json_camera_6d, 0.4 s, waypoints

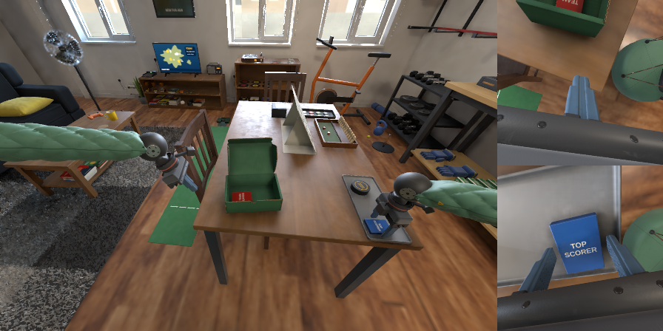R 493 222 686, 0 76 65, -4 65 -76, 71. L -206 83 682, 43 67 61, 6 65 -76, 0. Base. Head 0 40. Camera 642, 0 -76 -65
{"right": {"position": [0.493, 0.222, 0.686], "rotation": [0.999, 0.028, -0.032, -0.043, 0.650, -0.759], "gripper": 0.071}, "left": {"position": [-0.206, 0.083, 0.682], "rotation": [0.903, -0.359, -0.236, 0.058, 0.647, -0.760], "gripper": 0.000}, "base": [0.000, 0.000, 0.000], "head": [-0.002, 0.700]}

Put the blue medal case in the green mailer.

{"right": {"position": [0.492, 0.229, 0.691], "rotation": [0.999, 0.030, -0.031, -0.043, 0.646, -0.762], "gripper": 0.066}, "left": {"position": [-0.207, 0.083, 0.682], "rotation": [0.903, -0.359, -0.236, 0.058, 0.647, -0.760], "gripper": 0.000}, "base": [0.000, 0.000, 0.000], "head": [-0.003, 0.700]}
